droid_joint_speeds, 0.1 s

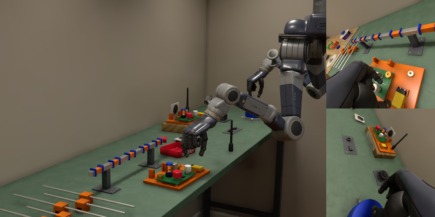R joints 85 45 -55 92 74 -97 -55, 403 -401 139, 0 0 -100, 70 71 0, 17, tips 15 25 124, 15 70 126, 6 43 74, -10 40 66, -21 39 59. L joints 91 24 -35 96 18 -78 -5, 327 593 82, 1 0 -100, -69 -72 -1, 23, tips 16 -20 125, 16 -74 126, 6 -43 74, -10 -41 66, -21 -39 59. Torso joints 622. Base. Camera -279 1996 533, 45 -87 -19, -89 -46 1

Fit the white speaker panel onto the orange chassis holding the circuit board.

[0.01, -0.01, 0.00, 0.00, 0.00, 0.00, -0.01, 0.83, 0.000, 0.000, 0.000, 0.000, 0.000, 0.000, 0.000, 0.000, 0.000, 0.000, 0.000, 0.000, 0.000, 0.000, 0.000, 0.10, 0.20, 0.06, -0.18, 0.62, -0.13, -0.80, 0.76, 0.000, 0.000, 0.000, 0.000, 0.000, 0.000, 0.000, 0.000, 0.000, 0.000, 0.000, 0.000, 0.000, 0.000, 0.000, 0.003, 0.000, 0.000, 0.00]
